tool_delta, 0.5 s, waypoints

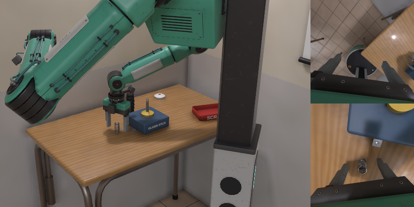R -158 841 1644, -1 100 0, 86 1 -50, 78. L -348 576 1292, 0 100 0, 31 0 95, 110. Base. Camera 869, 0 41 91, 100 -1 0

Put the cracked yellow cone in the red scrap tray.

R520512421500500538500 L500500500500500500500 B500500500
